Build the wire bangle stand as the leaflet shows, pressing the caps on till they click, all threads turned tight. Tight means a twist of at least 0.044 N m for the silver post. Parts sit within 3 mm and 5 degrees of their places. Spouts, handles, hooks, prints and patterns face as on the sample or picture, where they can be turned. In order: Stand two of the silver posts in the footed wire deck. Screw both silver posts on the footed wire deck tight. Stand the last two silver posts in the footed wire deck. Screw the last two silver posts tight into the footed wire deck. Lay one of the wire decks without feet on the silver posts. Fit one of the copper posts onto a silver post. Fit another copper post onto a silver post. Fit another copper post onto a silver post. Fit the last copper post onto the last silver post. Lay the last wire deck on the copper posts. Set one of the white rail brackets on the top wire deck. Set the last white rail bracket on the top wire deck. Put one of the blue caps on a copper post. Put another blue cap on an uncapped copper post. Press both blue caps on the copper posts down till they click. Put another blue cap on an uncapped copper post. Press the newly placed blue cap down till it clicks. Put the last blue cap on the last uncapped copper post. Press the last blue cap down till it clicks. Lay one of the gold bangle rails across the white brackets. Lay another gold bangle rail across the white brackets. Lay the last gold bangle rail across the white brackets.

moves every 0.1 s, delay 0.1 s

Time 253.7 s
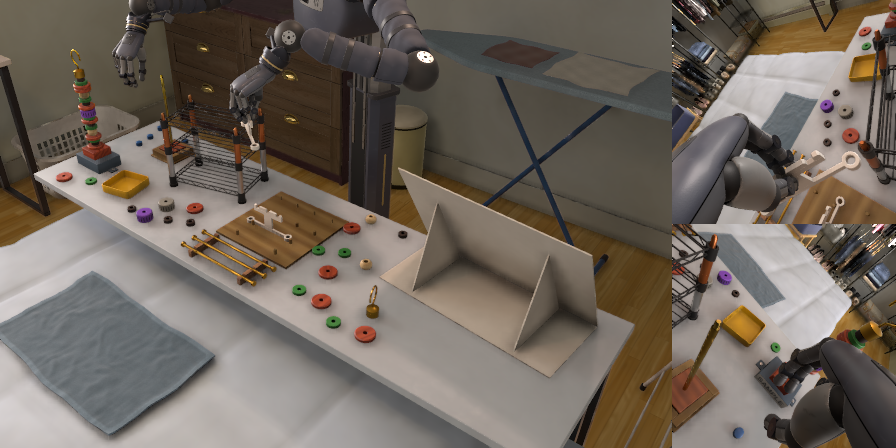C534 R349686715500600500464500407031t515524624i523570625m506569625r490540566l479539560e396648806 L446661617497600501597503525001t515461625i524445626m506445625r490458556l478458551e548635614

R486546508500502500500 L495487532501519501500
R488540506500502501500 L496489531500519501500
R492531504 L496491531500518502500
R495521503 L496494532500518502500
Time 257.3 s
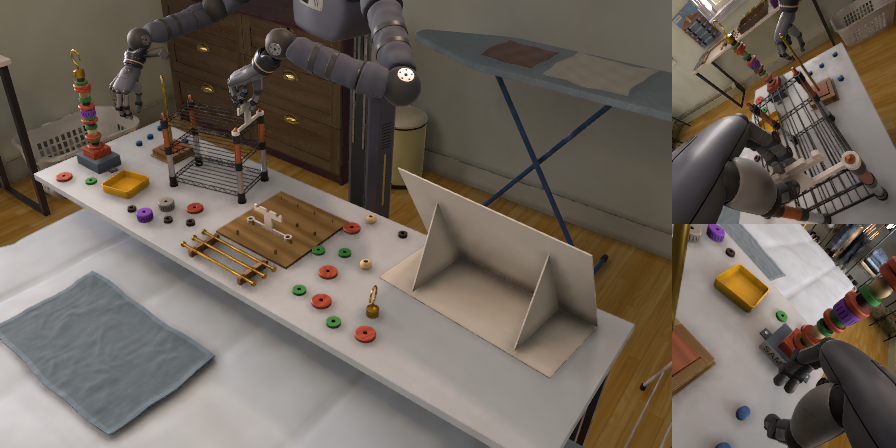C534 R342709719500600500460500408031t515524624i523570625m506569625r490540566l479539560e400654803 L441673649496600504593505463015t515468625i524438626m507438625r490459558l478459553e539646618

hold
L501499500l500500503
L501494500r500500502l500500502
L500488500r500500502l500500502
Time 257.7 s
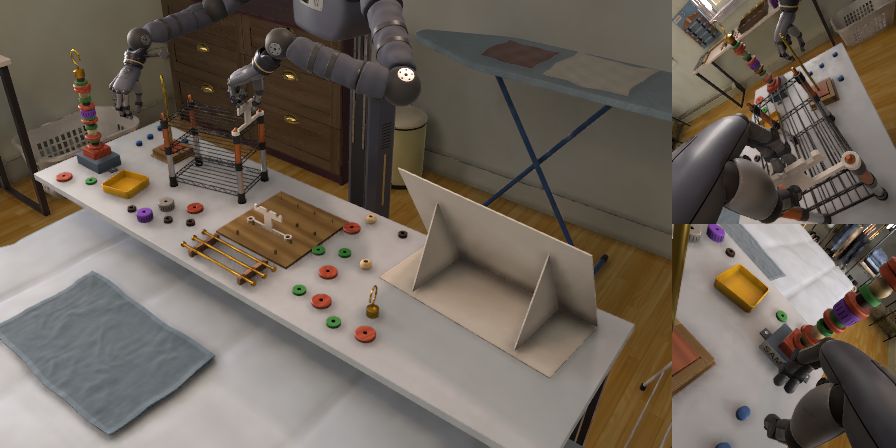C534 R342709719500600500460500408031t515524624i523570625m506569625r490540566l479539560e400654803 L442672649496600504593505463021t515471625i524435626m507436625r490459563l478460557e540645617

L499478498500499500500r500500502
L499471494500497499500r500500502
L498474486500491499500
L497482478500486499500
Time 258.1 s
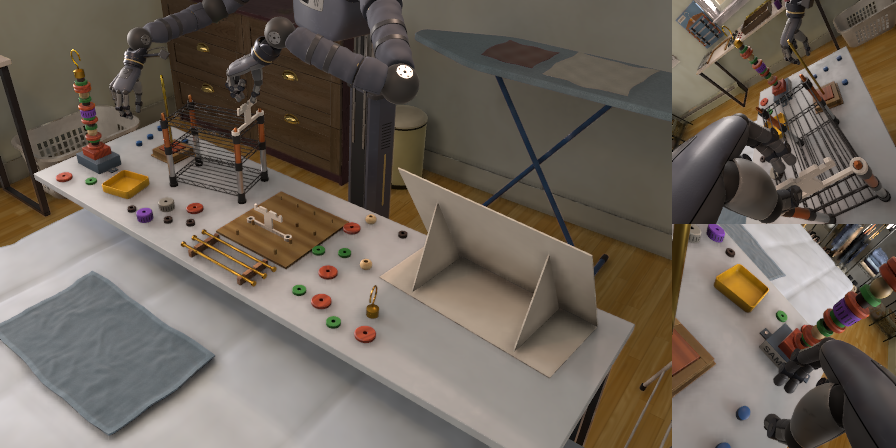C534 R342709719500600500460500408031t515524624i523570625m506569625r490540566l479539560e400654803 L441663647496600503594505466021t515471625i524435626m507435625r490460566l478461559e537642615

L497493473500483499500
L498501471500482499500
L500508470500481499500
L501511471500481499500
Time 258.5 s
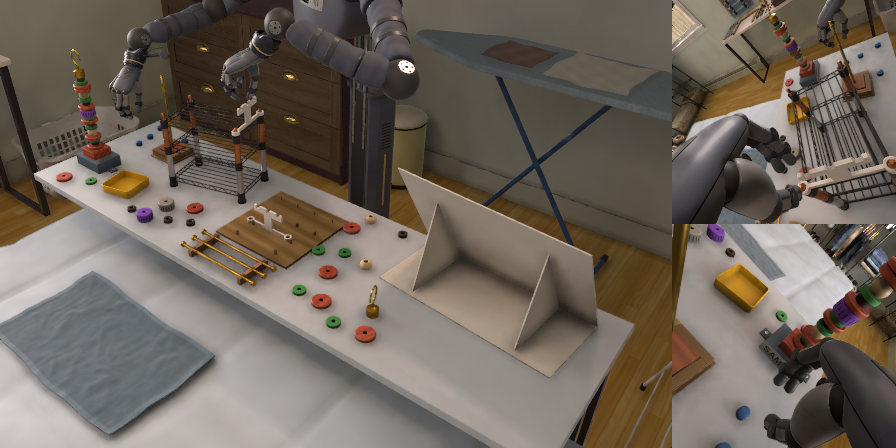C534 R342709719500600500460500408031t515524624i523570625m506569625r490540566l479539560e400654803 L440661636497600503600503491021t515471625i524435626m507435625r490460566l478460559e539640615

L503515472500481499500
L504517472500481499500
L506519473499482499500
L507521474499482499500
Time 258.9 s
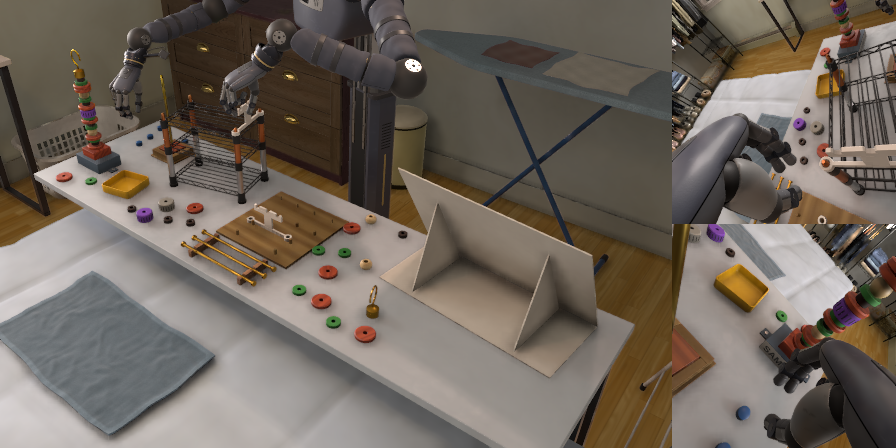C534 R342709719500600500460500408031t515524624i523570625m506569625r490540566l479539560e400654803 L442667624498600503598502519021t515471625i524435626m507435625r490460566l478460559e544640616

L509523474499481499500
L510524474500481499500
L512527474499481499500
L513530475499482499500
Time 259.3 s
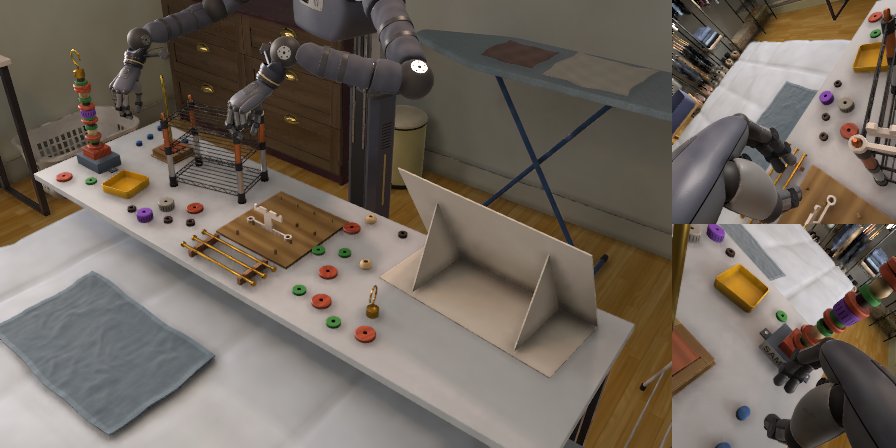C534 R342709719500600500460500408031t515524624i523570625m506569625r490540566l479539560e400654803 L445677612499600502589500545021t515471625i524435626m507435625r490460566l478460559e548642618

L515533476499482500500
L516536476499482500500
L517541477499482499500
L516544480499484499500
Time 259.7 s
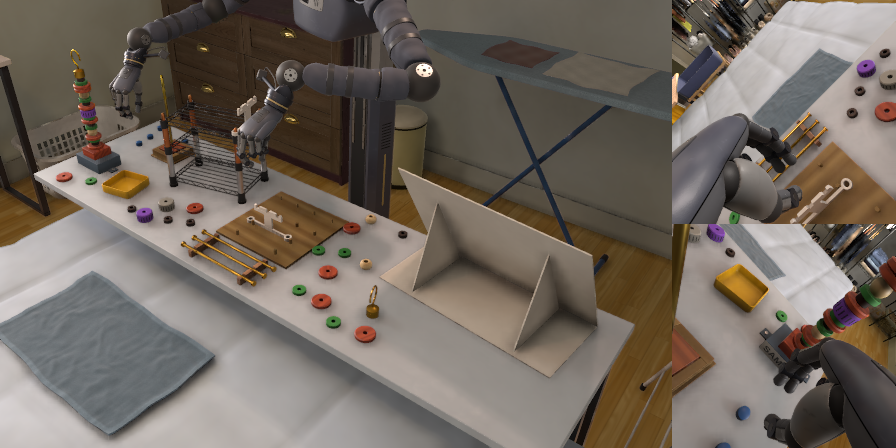C534 R342709719500600500460500408031t515524624i523570625m506569625r490540566l479539560e400654803 L452692602499600500574500567021t515471625i524435626m507435625r490460566l478460559e552646622

L512543487500488499500
L508538492500493500500
L504528497
L501517500
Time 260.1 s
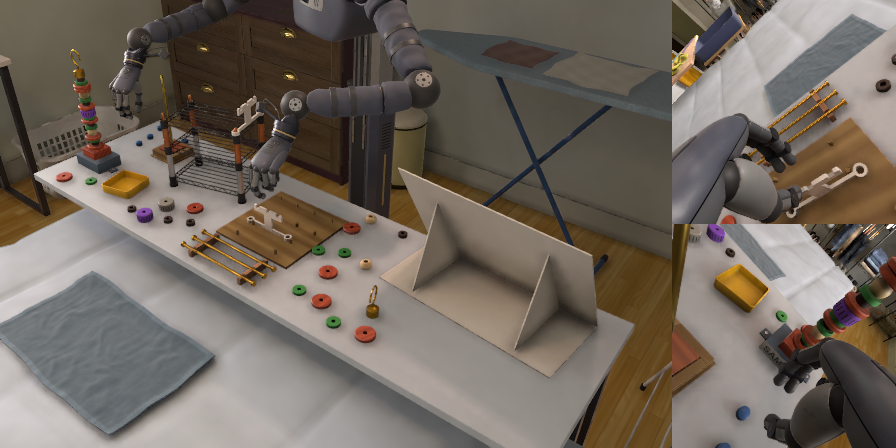C534 R342709719500600500460500408031t515524624i523570625m506569625r490540566l479539560e400654803 L457709596500600501563500578021t515471625i524435626m507435625r490460566l478460559e552652626

L500508501
L500502500
hold
hold
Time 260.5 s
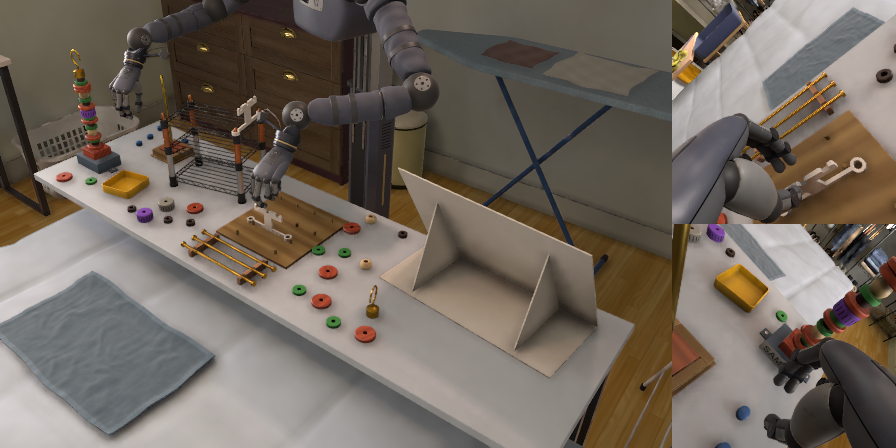C534 R342709719500600500460500408031t515524624i523570625m506569625r490540566l479539560e400654803 L457712597500600500563500578021t515471625i524435626m507435625r490460566l478460559e552653627

hold
L499504500
L499510500499499500500
L500518500
L500523501
L500520500
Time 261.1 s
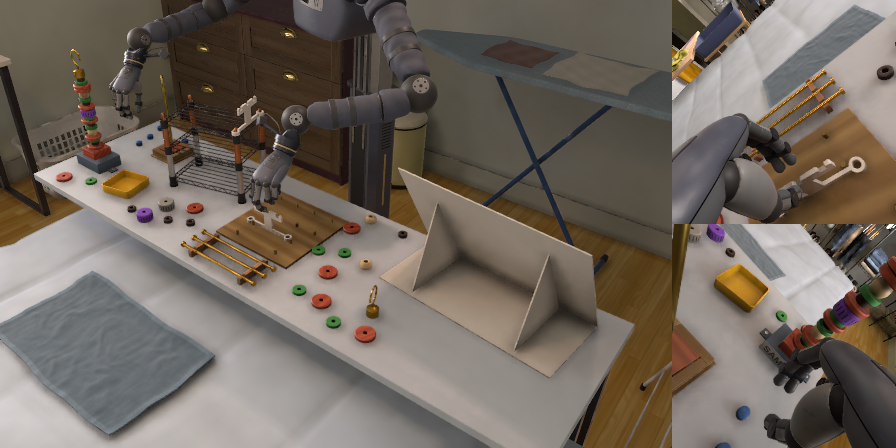C534 R342709719500600500460500408031t515524624i523570625m506569625r490540566l479539560e400654803 L457718596500600499562501578021t515471625i524435626m507435625r490460566l478460559e551656629

L500514500
hold
L501502501
hold
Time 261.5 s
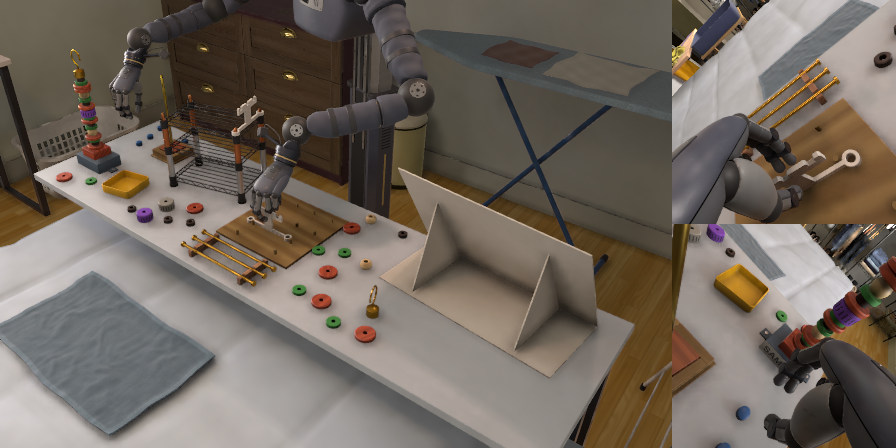C534 R342709719500600500460500408031t515524624i523570625m506569625r490540566l479539560e400654803 L456723596500600499562501578021t515471625i524435626m507435625r490460566l478460559e550658630

L500500500
Lt500495500i500505500m500505500
Lt500494500i500506500
Lt500494500i500506500m500505500
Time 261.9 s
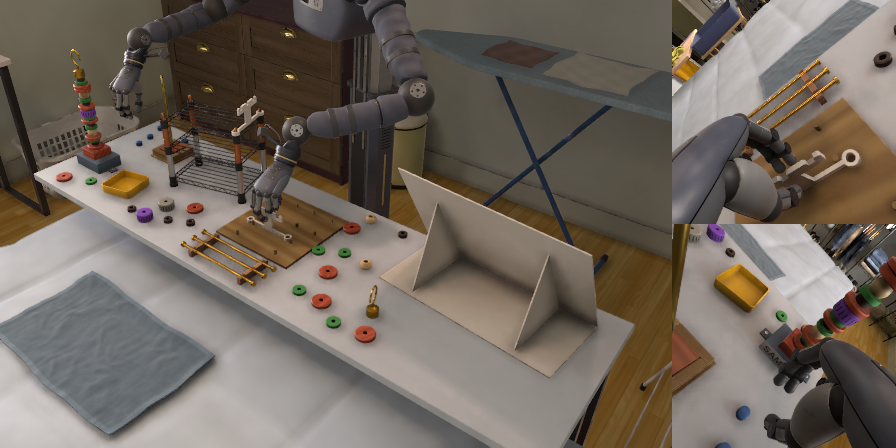C534 R342709719500600500460500408031t515524624i523570625m506569625r490540566l479539560e400654803 L456723596500600499562501578014t515468625i524439626m507439626r490460566l478460559e550658630

Lt500494500i500507500m500506500
Lt500495500i500507500m500505500
Lt500495500i500507500m500506500
L500499500t500498499m500506499
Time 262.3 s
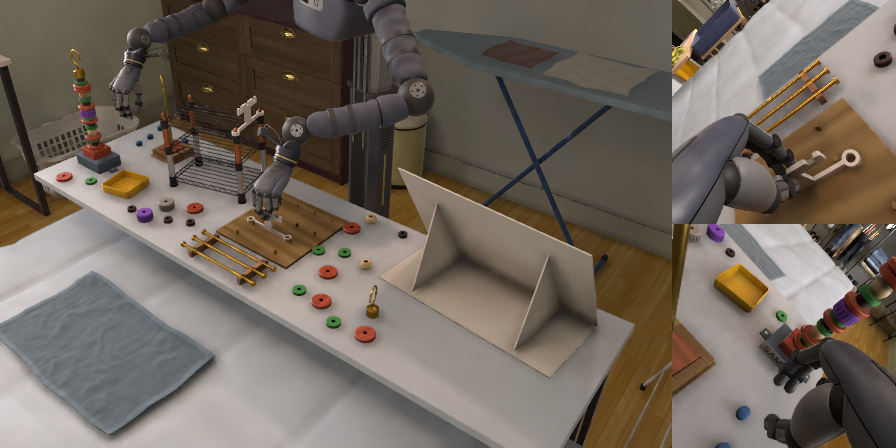C534 R342709719500600500460500408031t515524624i523570625m506569625r490540566l479539560e400654803 L456723597500600499562501578003t515463625i524445627m507444626r490460566l478460559e550658630

L500495500t500495498i499504498m500502499
L500489500t501488496i498505497m499503497r500500498l501500498
L499477500500501500500t502482494i498506497m499505497r500500497e503488491
L497466501l501500497
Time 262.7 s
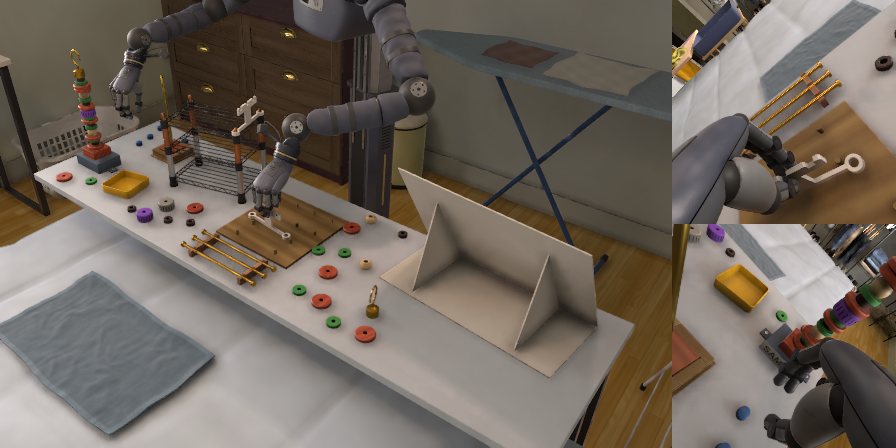C534 R342709719500600500460500408031t515524624i523570625m506569625r490540566l479539560e400654803 L456718597500600499563501578001t514462624i524446626m506445625r490460565l479460558e551656628

L492457503500503500500i498508498m499507497r500500497
L485453506501505500500t502486495i498508497r500500497l500500498
L478452509501508500500l500500498
L474455512500510500500r500500497l500499498
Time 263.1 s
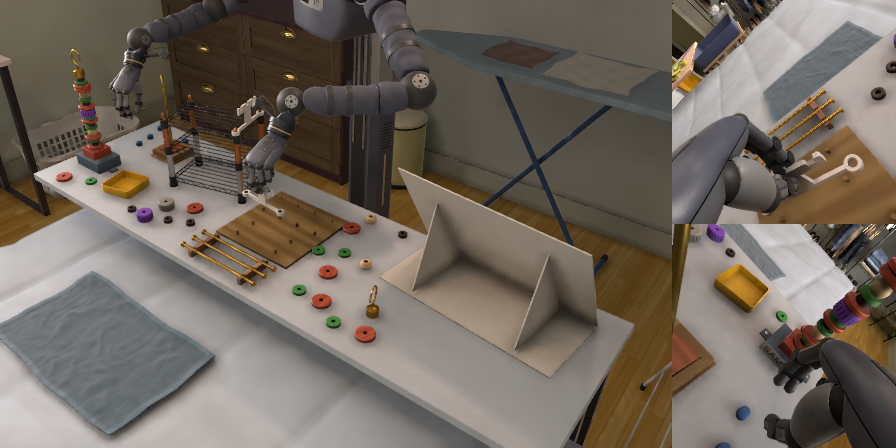C534 R342709719500600500460500408031t515524624i523570625m506569625r490540566l479539560e400654803 L450699599500600500568500573001t514461624i524446626m506445626r490460561l479460555e548650623

L470459515500512500500
L467462517501513501500r500499497l500499498
L464464520501514501500
L463467522500515501500
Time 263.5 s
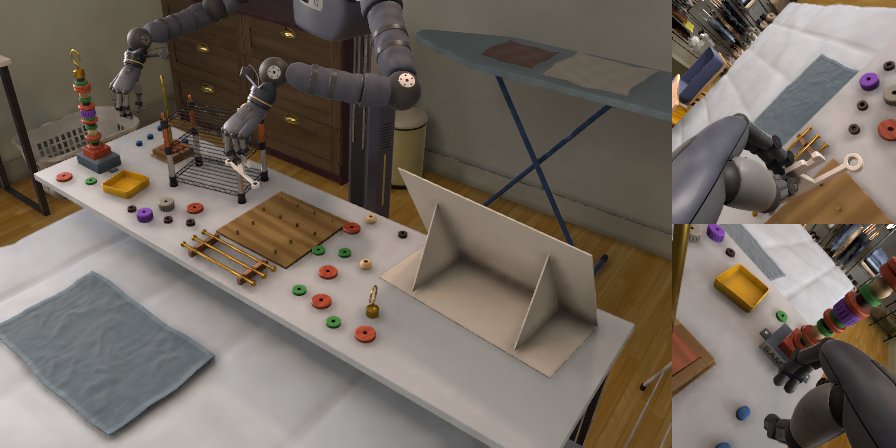C534 R342709719500600500460500408031t515524624i523570625m506569625r490540566l479539560e400654803 L439684605499600500579501562001t514461624i524446626m506445626r490459559l479459553e540650620

L463470525500516501500i498508497r499499498l500499498
L464472527500517501500
L464474529500517501500
L465476532500518501500r500499499
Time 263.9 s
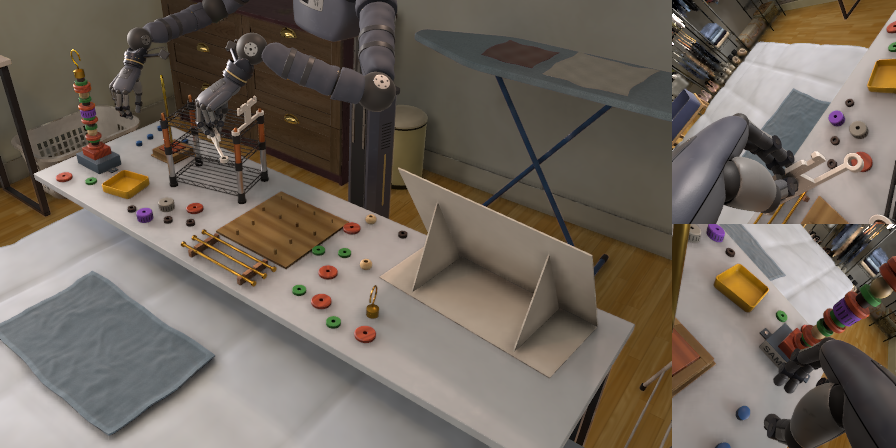C534 R342709719500600500460500408031t515524624i523570625m506569625r490540566l479539560e400654803 L421670617498600500592502538001t514461624i524446626m506445626r490458556l478458551e520649619

L466479535501518502500
L467481536501518502500
L470483538500518501500
L472485540500518501500
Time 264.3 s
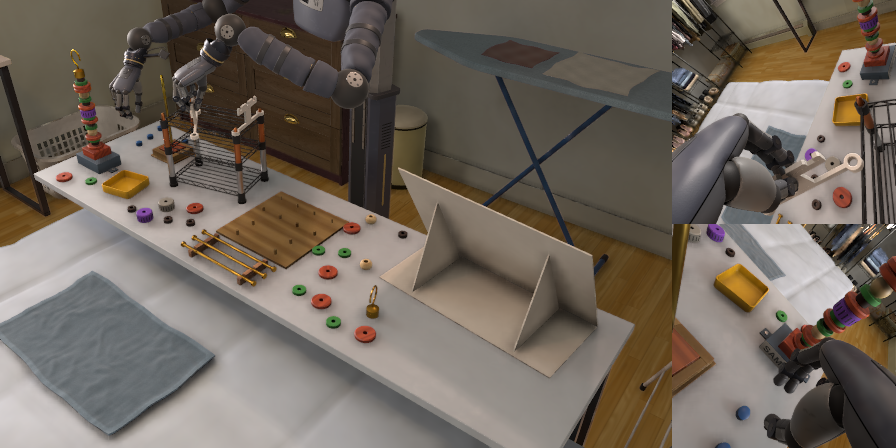C534 R342709719500600500460500408031t515524624i523570625m506569625r490540566l479539560e400654803 L407662633497600502599503512001t514461624i524446626m506445626r490458556l478458551e504648621

L474487542500518502500
L475489544500518502500
L478492546500518502500
L480496547500518502500
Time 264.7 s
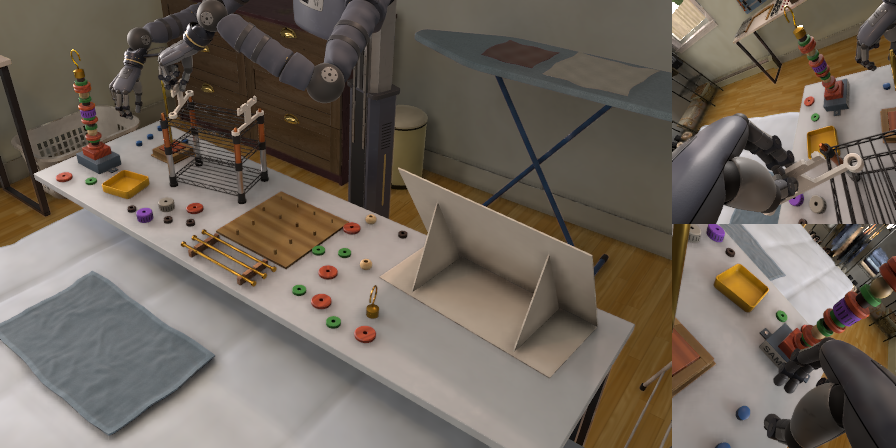C534 R342709719500600500460500408031t515524624i523570625m506569625r490540566l479539560e400654803 L396657651495600502599505485001t514461624i524446626m506445626r490458556l478458551e490646626

L483501546499517502500
L485506543500516501500
L490512533500512501500
L494517520500507501500
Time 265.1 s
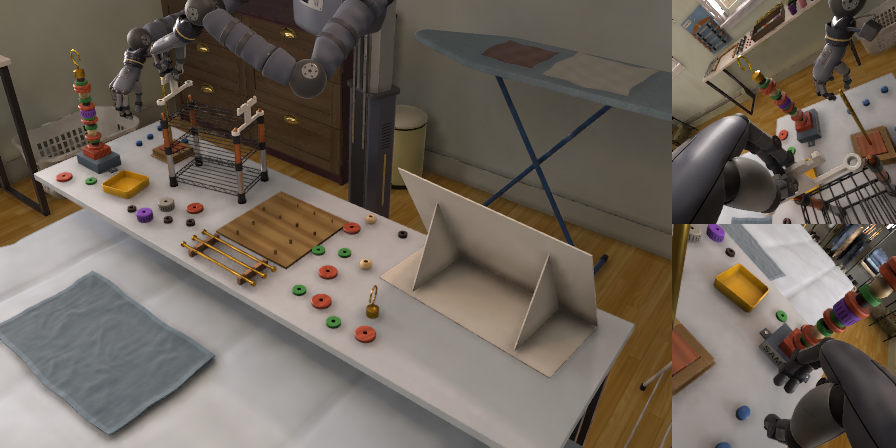C534 R342709719500600500460500408031t515524624i523570625m506569625r490540566l479539560e400654803 L390658668494600503593506464001t514461624i524446626m506445626r490458556l478458551e483646631

L498518509
L500514502500501500500
L501508500
hold
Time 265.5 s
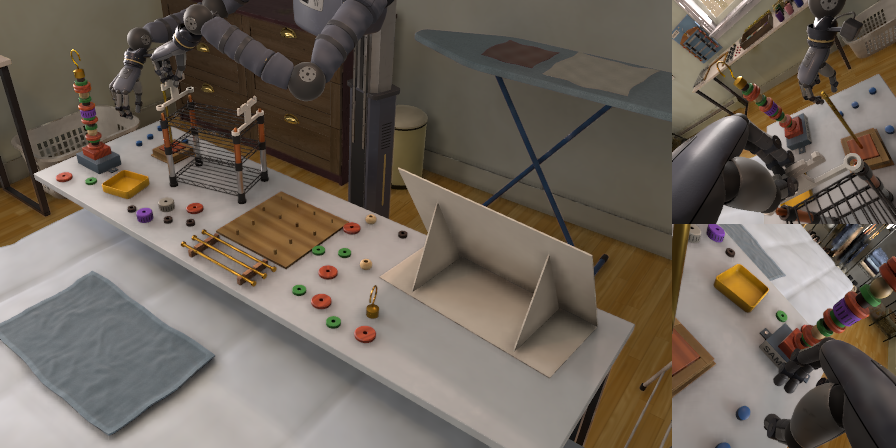C534 R342709719500600500460500408031t515524624i523570625m506569625r490540566l479539560e400654803 L389665671494600503592506460001t514461624i524446626m506445626r490458556l478458551e482650634

hold
hold
L501501500500497501500
L501504501500494502500
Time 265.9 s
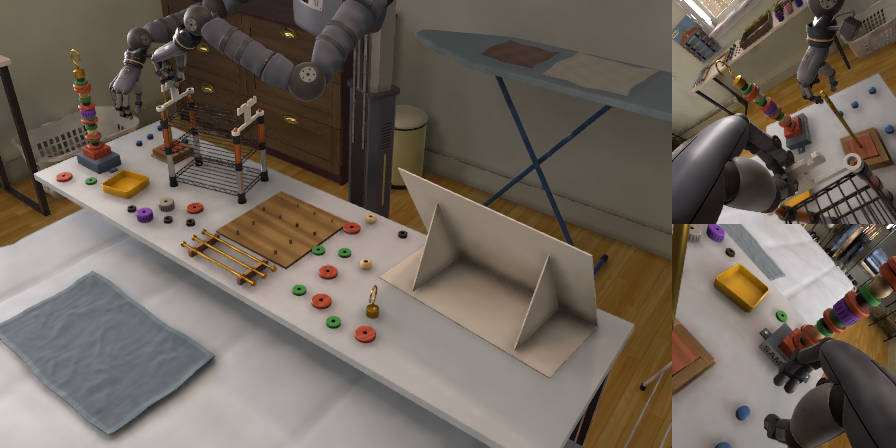C534 R342709719500600500460500408031t515524624i523570625m506569625r490540566l479539560e400654803 L389665672494600503592507461001t514461624i524446626m506445626r490458556l478458551e482650634

L501508501
L501509501500498500500e503502499
L500510500
L500510500
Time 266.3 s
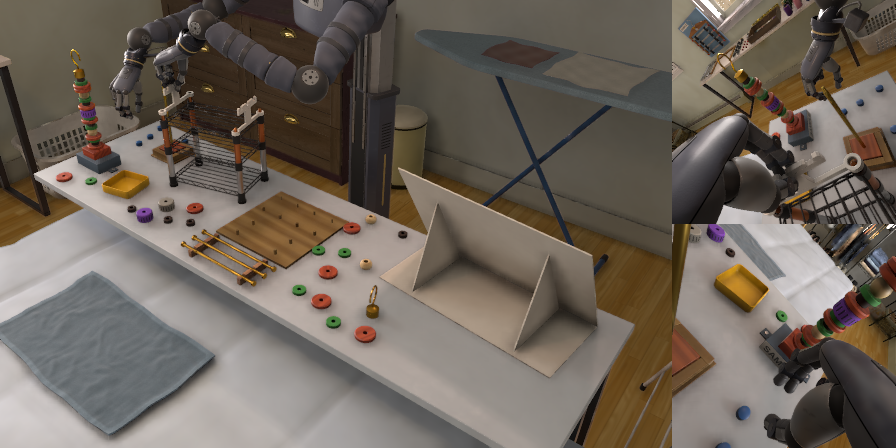C534 R342709719500600500460500408031t515524624i523570625m506569625r490540566l479539560e400654803 L389669672493600502594508466001t514461624i524446626m506445626r490458556l478458551e484651634

L500509500
L500507500m500508496r500499500
L500505500
hold
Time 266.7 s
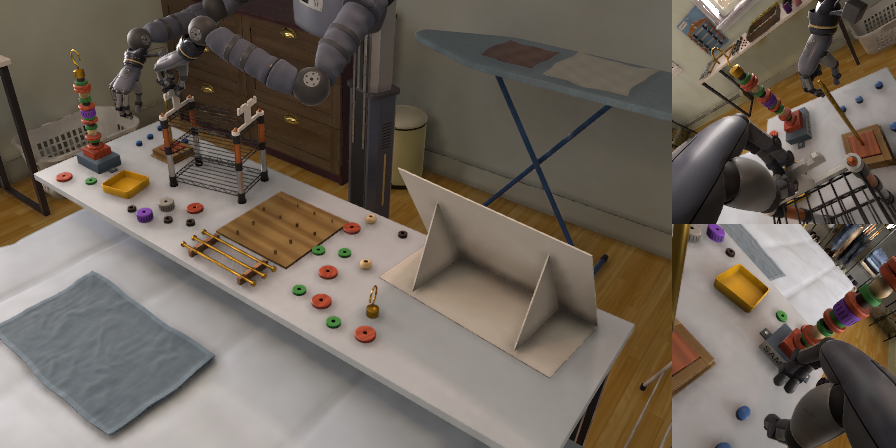C534 R342709719500600500460500408031t515524624i523570625m506569625r490540566l479539560e400654803 L389672672493600502594508466001t514461624i524446626m506445625r490457556l478458551e485653634

hold
Lt501493498i499504498m500504498
Lt500501500i500501500m499500500
Lt500502500i500498500m500498500
Lt500503500i500497500m500497500
Lt500503500i500496500m500496500
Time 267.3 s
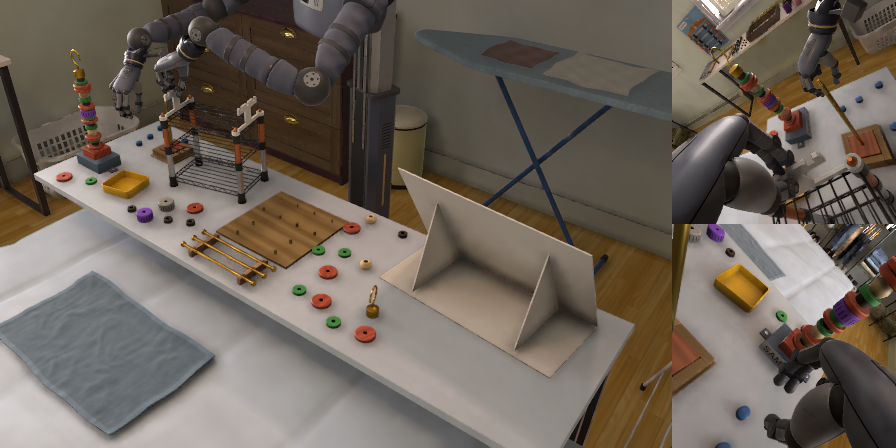C534 R342709719500600500460500408031t515524624i523570625m506569625r490540566l479539560e400654803 L389672672493600502594508466005t514464625i524445626m506443625r490457556l478458551e485653634

Lt500507500i500491500m500493500r500501502l500501501
Lt501512500i500486500m500488500r500502505l501503503
Lr500501504l500501504
Li500493500r500503504l500501503
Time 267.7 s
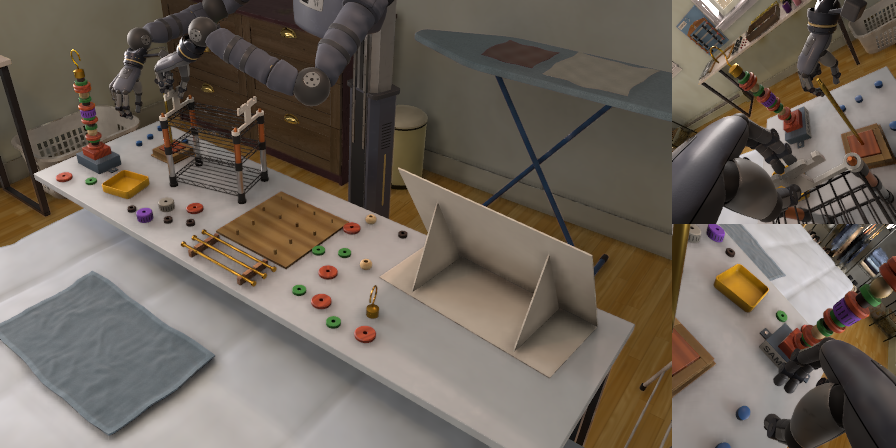C534 R342709719500600500460500408031t515524624i523570625m506569625r490540566l479539560e400654803 L389673672493600502594508466027t515474625i524432626m506432625r490459560l478460554e485653634

Lt500502500r500502504l500499504
Ll501501504
Ll501501504
R501500502 L500497500r500500502
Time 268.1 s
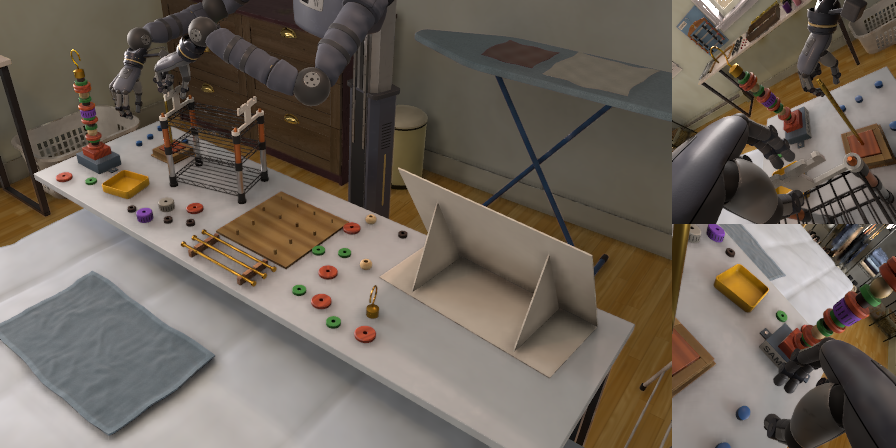C534 R342709719500600500460500408031t515524624i523570625m506569625r490540566l479539560e400654803 L389673672493600502594508466031t515476625i524430626m506430625r490461564l479461558e485653634

R503500506 L500491500
R506499515 L499483502
R510499524 L496475506r500499501
R513500534 L490472516500498499500
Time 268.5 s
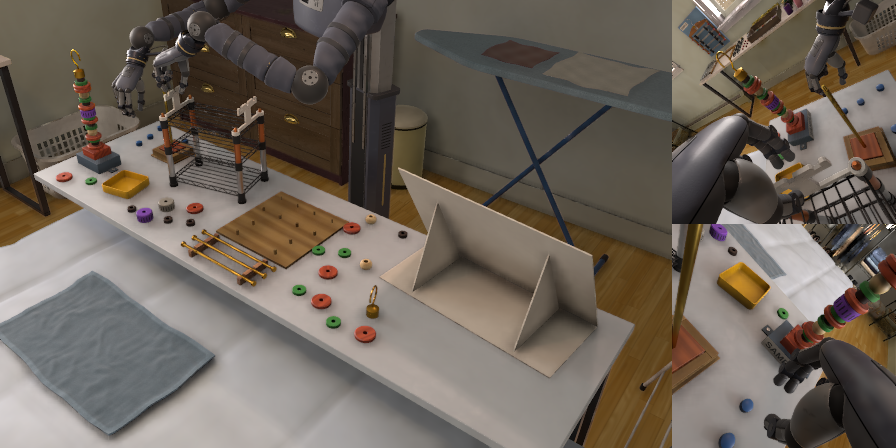C534 R344709725500600500460500408031t515524624i523570625m506569625r490540566l479539560e401653809 L388666672493600502594508466031t515476625i524430626m506430625r490461565l479461559e482650634

R516500541 L482473529500496499500
R516500542 L477479541499495498500
R514500538e511480535 L477486548499494498500
R512500528 L481495551500494498500
